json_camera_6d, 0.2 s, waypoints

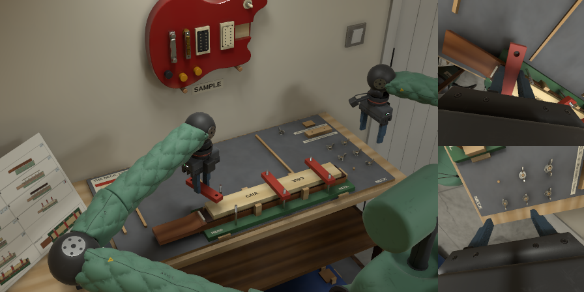R 516 -44 1833, 1 82 57, -44 -51 74, 80. L -52 120 1620, 1 82 57, 70 -42 59, 27. Base. Camera 1150, -1 -82 -57
{"right": {"position": [0.516, -0.044, 1.833], "rotation": [-0.900, 0.256, -0.353, -0.436, -0.510, 0.741], "gripper": 0.080}, "left": {"position": [-0.052, 0.120, 1.620], "rotation": [-0.718, -0.396, 0.573, 0.696, -0.415, 0.585], "gripper": 0.027}, "base": [0.000, 0.000, 0.000]}

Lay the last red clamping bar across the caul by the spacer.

{"right": {"position": [0.517, -0.044, 1.833], "rotation": [-0.900, 0.257, -0.352, -0.436, -0.511, 0.741], "gripper": 0.080}, "left": {"position": [-0.003, 0.116, 1.608], "rotation": [-0.544, -0.475, 0.692, 0.839, -0.316, 0.442], "gripper": 0.000}, "base": [0.000, 0.000, 0.000]}
